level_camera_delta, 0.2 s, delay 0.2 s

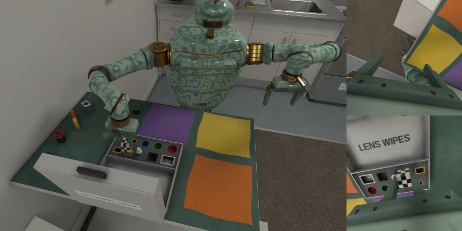R -178 671 551, -1 100 0, -98 -1 18, 33. L 462 590 713, 0 100 0, -100 0 -4, 110. Base. Camera 798, 1 69 73, 100 -1 0

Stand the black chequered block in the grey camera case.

R578502498499504500490 L500500500 B500500500
